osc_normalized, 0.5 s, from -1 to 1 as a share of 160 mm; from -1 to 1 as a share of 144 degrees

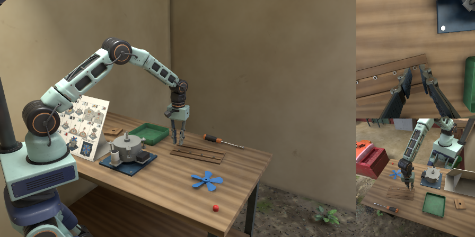R 623 19 76, -1 0 -100, -56 83 1, 22. Base. Camera -111 -1040 742, 52 76 -39, 82 -57 0

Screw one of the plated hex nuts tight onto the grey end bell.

[0.041, -0.011, -0.067, 0.000, 0.000, 0.000, 0.69, 0.000, 0.000, 0.000]
